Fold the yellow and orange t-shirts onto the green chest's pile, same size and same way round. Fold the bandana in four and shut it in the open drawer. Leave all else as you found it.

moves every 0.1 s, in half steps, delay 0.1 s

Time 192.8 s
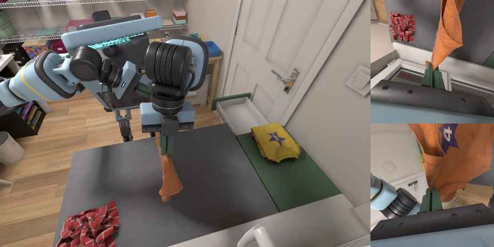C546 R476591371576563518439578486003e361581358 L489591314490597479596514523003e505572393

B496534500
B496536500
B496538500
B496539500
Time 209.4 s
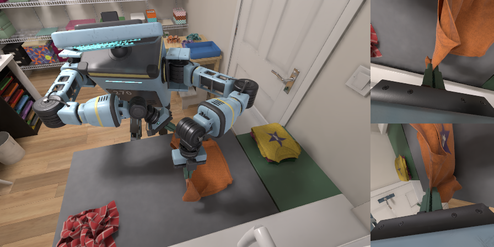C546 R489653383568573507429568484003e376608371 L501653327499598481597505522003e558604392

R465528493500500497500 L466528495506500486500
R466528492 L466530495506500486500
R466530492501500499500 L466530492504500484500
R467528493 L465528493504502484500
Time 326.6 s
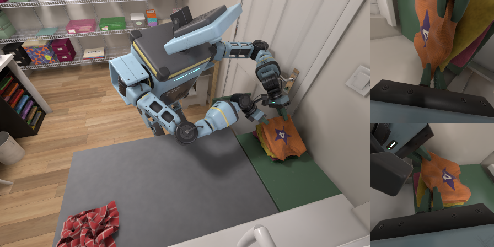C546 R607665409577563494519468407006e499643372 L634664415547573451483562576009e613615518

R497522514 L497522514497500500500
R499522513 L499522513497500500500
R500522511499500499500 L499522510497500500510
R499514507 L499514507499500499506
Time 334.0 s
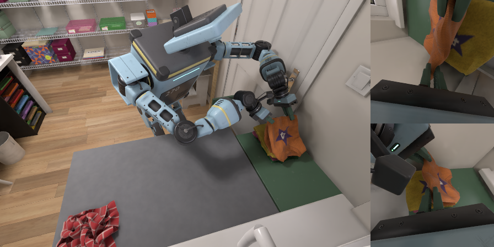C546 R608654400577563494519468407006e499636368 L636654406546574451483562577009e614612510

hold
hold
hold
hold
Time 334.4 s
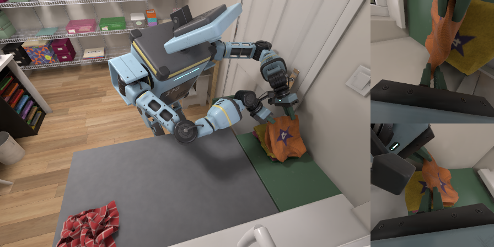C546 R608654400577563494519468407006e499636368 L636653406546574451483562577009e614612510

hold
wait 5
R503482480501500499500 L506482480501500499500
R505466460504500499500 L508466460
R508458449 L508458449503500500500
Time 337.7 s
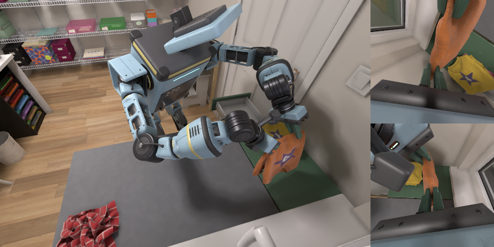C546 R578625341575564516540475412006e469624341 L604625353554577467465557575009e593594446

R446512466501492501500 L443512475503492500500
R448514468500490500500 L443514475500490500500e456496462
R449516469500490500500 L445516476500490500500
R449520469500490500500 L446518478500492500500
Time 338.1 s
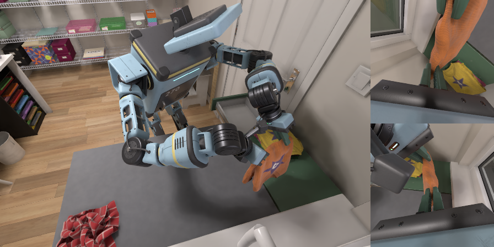C546 R566628334574564521546475415006e459627338 L592628348556577471460556572009e584594438

R450522471500490500500 L443522478500492500500
R450522471500490500500 L445522479500492500500
R450524471499492501500 L445524479500492500500
R450526471499492501500 L446526478500490500500
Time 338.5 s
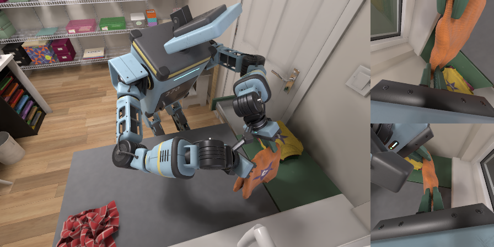C546 R555633328572564526552475418006e451629337 L580632343558578475455556570009e574596430

R455524475500492500500 L450524482500492500500
R470516482501494501500 L469514489500496500500
L490504496
hold
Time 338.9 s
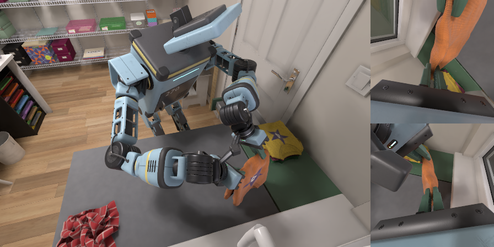C546 R547637323571564529555475420006e444631336 L571636339559577477452556568009e565599425

L501500501
hold
hold
hold
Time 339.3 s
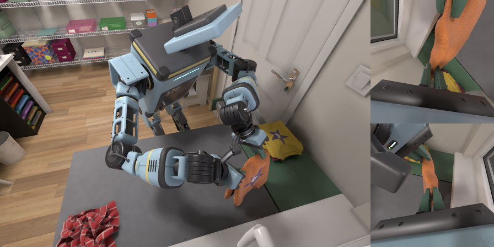C546 R548636323571564529555476420006e444631336 L572636339559578477452556568009e564599424

Le500514497
hold
R497508500 L497508497500498500500e494520497
R494522497499498499500 L494520494
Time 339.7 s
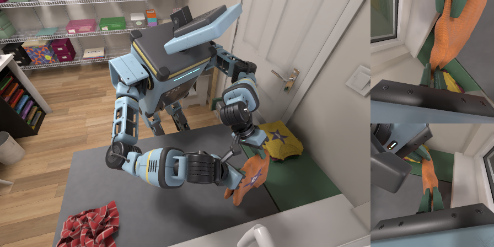C546 R548637323571565529555476420006e444631336 L572636339559578477452556568009e564601424

R490536493 L490538496500496500500
R489542494500496500500 L486542497
R486542500 L483540503500498500500
R484540504500496500500 L482538507500496500500
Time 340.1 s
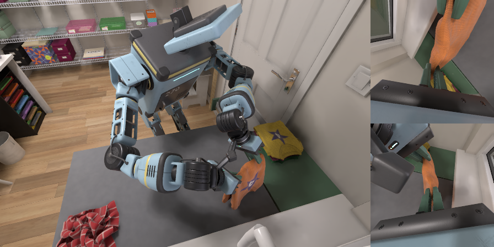C546 R546644322570564530557475421006e442634337 L569644339559578479451556567009e562606423

R480534509 L477534514
R476526516497496500500 L473528519497496500500
R475518523 L475520526
R475512531499498499500 L473512533499498499500
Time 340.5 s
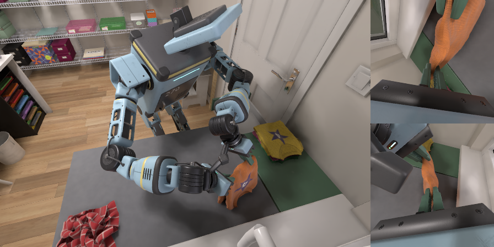C546 R540651325570565531559474423006e435639339 L564651343560577479449557564009e563611424

R476508535497500497500 L473508535497500497500
R473510535497500497500 L475510534
R473512533 L478512534499500499500
R475514531499498499500 L476514533499500499500
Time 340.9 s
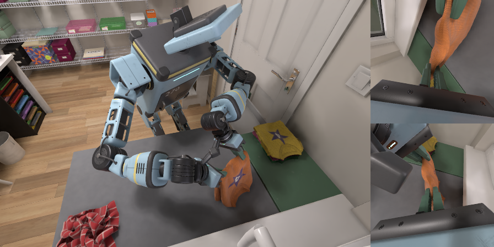C546 R536653332571564530558472424006e428640340 L559653349561576478450559564009e567613425

R476516533497498497500 L475516534499498499500e510508507
R476518533 L475518534499498499500e508492503
R476518533499500499500 L475520531499500499500e508484503
R476522533497500500500 L478522531499500499500e504486501
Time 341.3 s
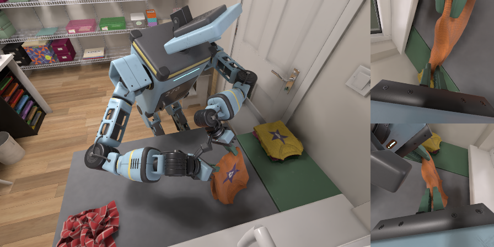C546 R530657340572563529558470424006e418642342 L552657357562574477451561562009e570613427

R476520530 L478520531e504484501
R476524530499498499500 L478522531499500499500e499484499
R476524530497498497500 L476524530e499484499
R478522528 L478522528499500499500e493488496
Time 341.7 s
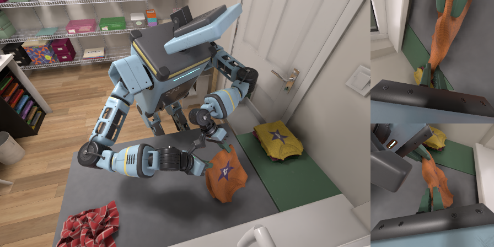C546 R525661346572563528558468425006e412642344 L548661363563573475452562561009e570611427

R479528530499500499500 L479528530499500499500e493498496
R479524527 L479526527e494492497
R480528528499500499500 L479528527499498499500e489494494
R480528526 L479528527499498499500e489504494
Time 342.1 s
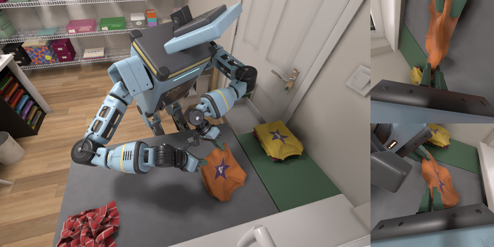C546 R520667352573563527557466425006e405642347 L543667369564572474452564561009e569609426

R480530526497498497500 L479530527499500499500
R480532526 L482532527499500499500
R482532524496500499500 L483532523499500499500
R483534523 L483534523499500499500
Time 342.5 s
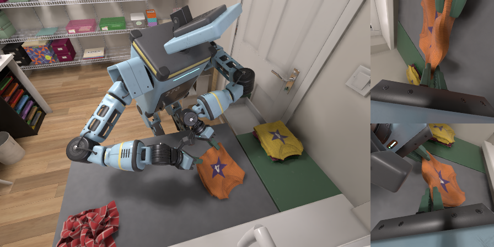C546 R516673357574562526557464426006e399641350 L539673374565571474453565559009e567611425

R483534523499500499500 L483534523497500497500
R483536520499500499500 L485534521497500497500
R485538518497498497500 L485536518496500499500
R489538517497498497500 L487538516
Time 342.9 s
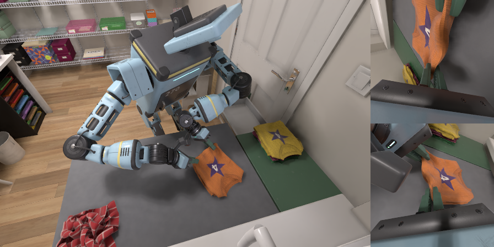C546 R513681362575562525556462426006e395641353 L536681379566569472454567558009e565616425

R490540513496500499500 L489540514497500497500
R492540511496500499500 L492540511497500497500
R494534509497500497500 L494534509497500497500
L496518504
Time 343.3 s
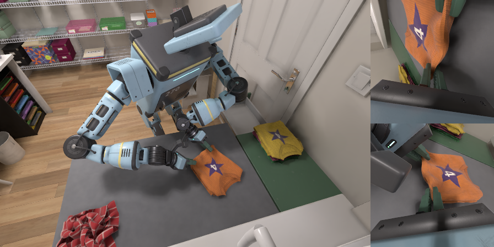C546 R510690365576561523555458428006e393644356 L533690382568567470456570556009e562623424

L499504501
hold
R500500500
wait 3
R499494493499500499515 L499492499500500500513
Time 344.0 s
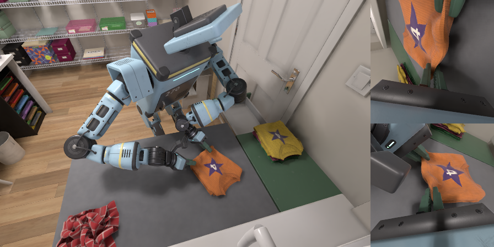C546 R510691365576560523555458428006e393644356 L533690382568567470456570556009e562624424

R497488489499500499516 L497484497500500500514
R493484487500500500500 L493480499e494484494
R490484490 L490480501
R487484493 L487482504
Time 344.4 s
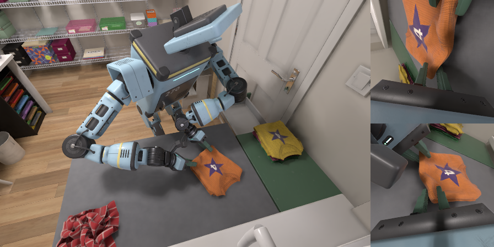C546 R510689363576560523555458428022e392642355 L532688382568567470456570556023e561622424

R486484497 L486482506
R484486499 L486484506
R484486499 L492482509499500501503
R490492499 L513464510494502511500e540462511
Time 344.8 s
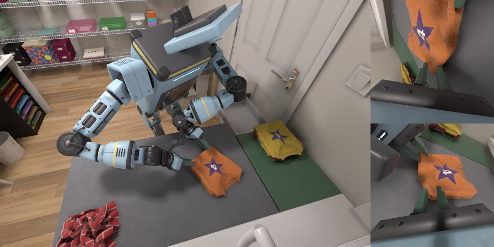C546 R507685362576560523555458428022e389637355 L529684383568567470456570556023e560620423

L540444511490502524500e574420525
L557436511489502531500e596416545
L559440508490502533500
L561450504489502531500
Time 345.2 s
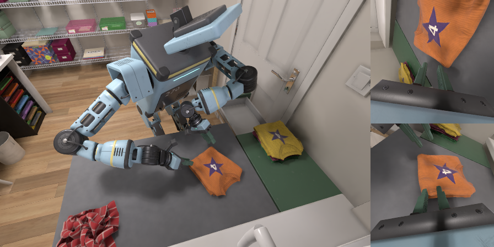C546 R505684362576560523555458428022e388635355 L536673385557574464447566553026e573608428

L564460501489502528503
L572472498493496524500
L583482495497488520500
L589488492500482517500
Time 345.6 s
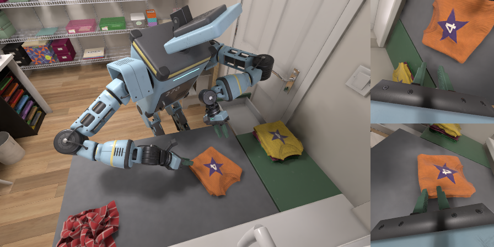C546 R505684362576560523555458428022e388635355 L550664385540582459434557548029e593603445

L592490490500482514500e541496558
L592492487501482513500e534492554
L593492485500484511500
L592492484500484511500
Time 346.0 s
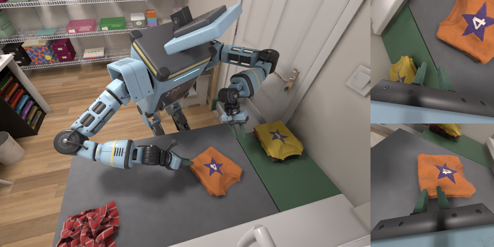C546 R505684362576560523555458428022e388635355 L570662384536586464422549539029e603602458

L592500484501484513500
L590496483500482511500
L592496484500482511500
L593498485500482511500
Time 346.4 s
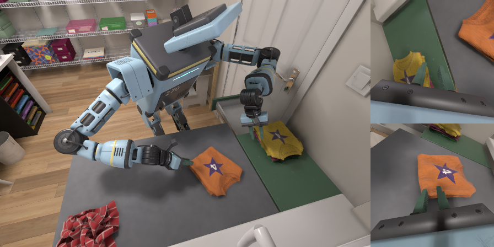C546 R505684362576560523555458428022e388635355 L590661380532589469413541528029e607604466

L595502487499480510500e506504511
L592508487494476509500e504506507
L593512488493474507500e503512506
L592518487493476507500e500518500
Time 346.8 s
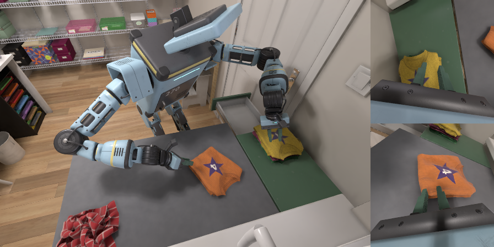C546 R505685362576560523555458428022e388635355 L610662378529591472407534514029e608605468

L592524487493476507500e496520490
L590530488493476507500e494522486
L589532490493476507500
R499500501 L586536490494476509500
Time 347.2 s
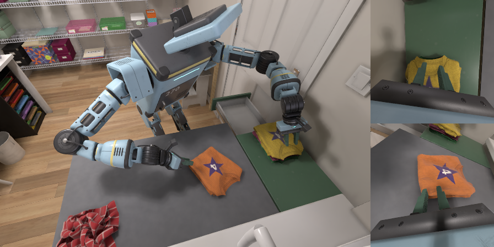C546 R505685362576560523555458428022e388636355 L632668375529592473404528493029e607611465

L581532490493478507500
L548522494497486503500
L516508499
hold
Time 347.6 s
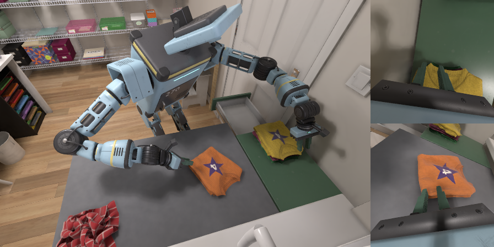C546 R505684362576560523555458428022e388635355 L646674374528593474405523480029e604615461

L500498500499500499500
hold
L501502501500500500503
L506506514503500506500
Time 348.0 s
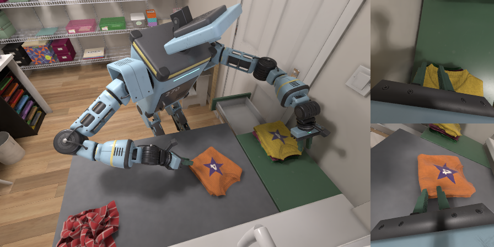C546 R505684362576560523555458428022e388635355 L646674374529592474405524480029e604615461

L514514528507498513503
L517522534510498516500
L514530528510498516500
L509534517509498511500
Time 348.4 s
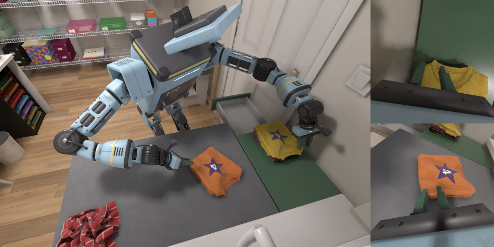C546 R505684362576560523555458428022e388635355 L648676379522595478404517480035e604616460

L501538507506498508500
L499526501
hold
hold
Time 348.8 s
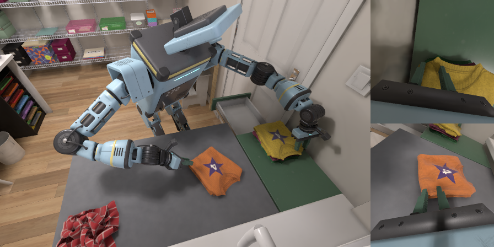C546 R505684362576560523555458428022e388635355 L649683381515597483403512479035e601620457

hold
L500502500
L500506500
L500510500
L500510500
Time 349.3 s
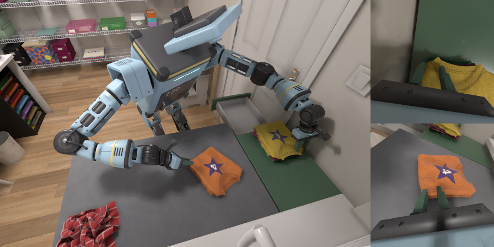C546 R505684362576560523555458428022e388635355 L649684381516597482403512479035e601620456

L500510500
L500500500
hold
hold
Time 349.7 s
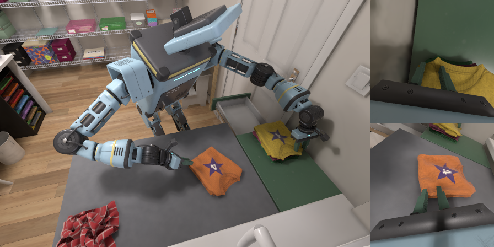C546 R505684362576560523555458428022e388635355 L649685381516597482403512479035e601620456

hold
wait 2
L500500500501500499494
L501500501501502499490
L500500500500502500490
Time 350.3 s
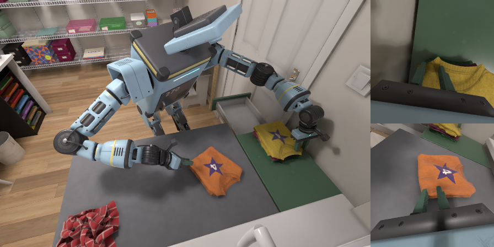C546 R505684362576560523555458428022e388635355 L649685381516597483403512479026e601620456

L501502501500500500496
hold
hold
L500500500500500500490
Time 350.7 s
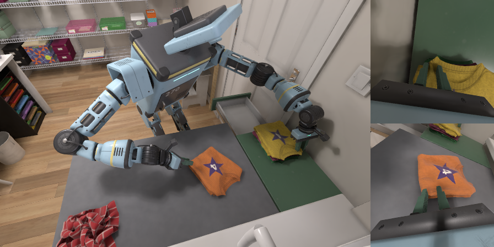C546 R505684362576560523555458428022e388635355 L649685382516597483403512480021e601620456

L500500500500500500490
L500500500500500500503
hold
L500500500500500500493
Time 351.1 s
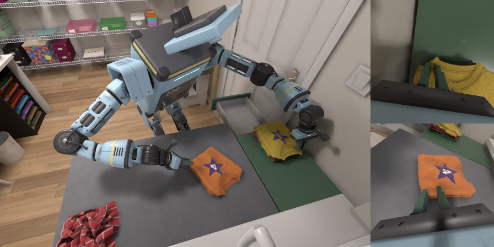C546 R505684362576560523555458428022e388635355 L649685382516597483403512480014e601620456

L500500500500500500493
hold
L500502500500500500504
L500502500500500500495
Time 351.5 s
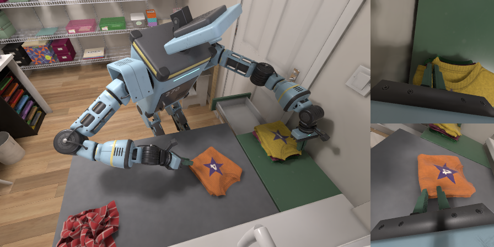C546 R505684362576560523555458428022e388635355 L649685382516597483403512480008e601620456

hold
hold
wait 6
L500490500
L499478501
